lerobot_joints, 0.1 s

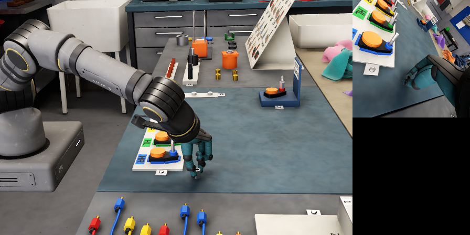R joints 54 51 33 65 13 67 -90, 533 -207 18, 0 0 -100, 60 80 0, 2, tips 13 27 104, 13 48 105, 5 36 60. Torso joints 470. Base. Camera 574 -1055 469, -9 93 -37, 100 8 -4
{"j1.pos": 54.2, "j2.pos": 50.7, "j3.pos": 33.3, "j4.pos": 64.7, "j5.pos": 12.9, "j6.pos": 66.8, "j7.pos": -90.3, "grip.pos": 3, "thumb_x.pos": 12.8, "thumb_y.pos": 27.4, "thumb_z.pos": 104.4, "index_x.pos": 13.3, "index_y.pos": 48.3, "index_z.pos": 105.3, "middle_x.pos": 5.2, "middle_y.pos": 36.4, "middle_z.pos": 59.5, "t1.pos": 469.6, "forward.pos": 0.0, "left.pos": 0.0, "turn_left.pos": 0.0}

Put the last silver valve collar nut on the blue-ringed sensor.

{"j1.pos": 54.1, "j2.pos": 49.4, "j3.pos": 33.5, "j4.pos": 63.5, "j5.pos": 13.1, "j6.pos": 68.9, "j7.pos": -89.1, "grip.pos": 0, "thumb_x.pos": 14.7, "thumb_y.pos": 45.1, "thumb_z.pos": 98.5, "index_x.pos": 16.2, "index_y.pos": 32.4, "index_z.pos": 98.8, "middle_x.pos": 5.2, "middle_y.pos": 36.4, "middle_z.pos": 57.4, "t1.pos": 469.7, "forward.pos": -0.1, "left.pos": -0.2, "turn_left.pos": 0.0}
